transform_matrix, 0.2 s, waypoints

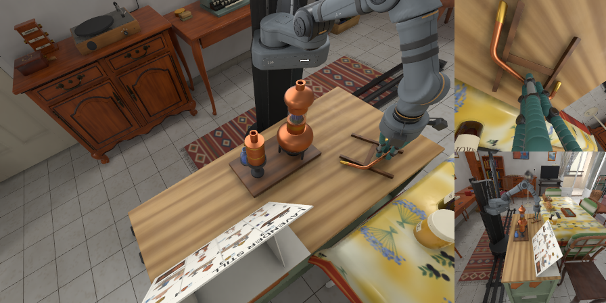R 477 367 23, -7 10 -99, -79 -62 0, 18. Base. Camera 989 10 722, -57 -22 -79, -15 98 -16
matrix: 0.611 -0.788 -0.074 0.477 -0.782 -0.615 0.095 0.367 -0.121 0.000 -0.993 0.023; gripper: 0.018
base: 0.000 0.000 0.000

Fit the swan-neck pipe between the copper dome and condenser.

matrix: 0.611 -0.788 -0.074 0.477 -0.783 -0.615 0.095 0.367 -0.120 0.000 -0.993 0.025; gripper: 0.000
